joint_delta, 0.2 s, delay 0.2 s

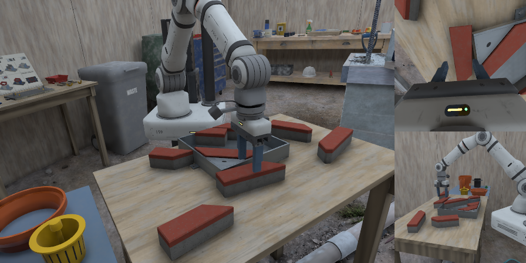R joints -34 38 88 0 55 93, 558 330 80, -1 0 -100, -86 -51 1, 60. Torso joints 424. Base. Camera 1146 319 416, -90 -18 -39, -17 98 -7

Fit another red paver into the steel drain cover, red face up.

R495500510500491505495
